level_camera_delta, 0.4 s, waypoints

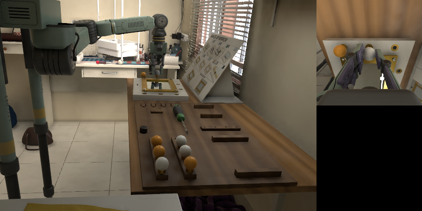R 9 293 1375, 0 100 0, 100 0 7, 27. Base. Camera 366, 2 33 94, 100 -5 0

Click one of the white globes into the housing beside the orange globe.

R501515500500500500473 B500500500
